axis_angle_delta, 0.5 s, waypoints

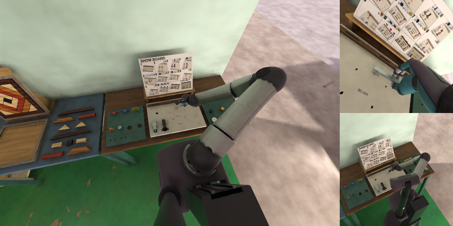R 500 -79 973, 0 0 -100, 100 0 0, 8, tips 15 36 124, 23 59 125, 6 59 125, -10 43 56, -22 42 51. Base. Head -12 60. Camera 7 139 1753, 49 -10 -87, -20 -98 0

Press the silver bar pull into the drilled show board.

position: -0.4 5.9 -2.6; rotation: 0.98 0.22 -0.01 0.1; gripper: 0.0; thumb: 0.1 1.3 -0.5; index: -0.1 -0.7 -0.3; middle: -0.1 -0.7 -0.3; ring: 0.0 0.0 0.0; little: 0.0 0.0 0.0
